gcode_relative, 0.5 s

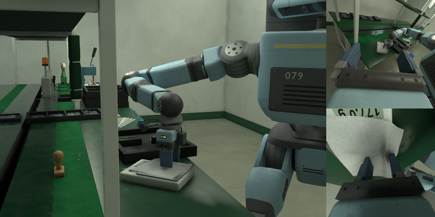R 420 -376 47, 0 0 -100, -100 -7 0, 44. L 577 84 372, 3 -100 -7, -99 -4 15, 94. Camera 1306 73 391, -87 -46 -18, -47 88 0

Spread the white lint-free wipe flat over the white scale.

T1 G91 G1 X-0.4 Y0.1 Z25.0
